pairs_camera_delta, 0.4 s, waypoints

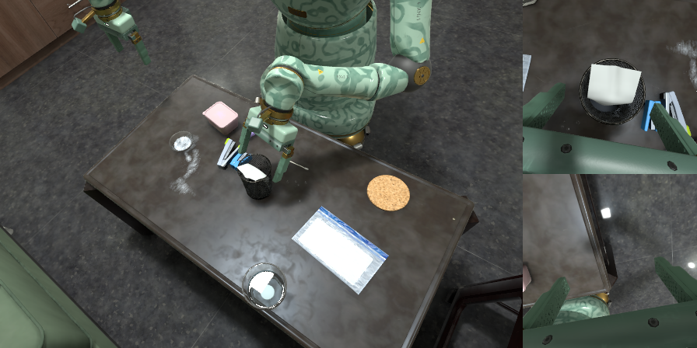R -371 -347 937, 12 52 85, -81 -45 39, 110. L -4 -28 775, -26 77 58, -69 -57 45, 110. Camera 744, -11 -52 -84

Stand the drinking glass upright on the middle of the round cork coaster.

R: position x=+0 y=+0 z=+0 | L: position x=+14 y=+22 z=-57 rotation rx=-1.3 ry=-3.5 rz=-4.3
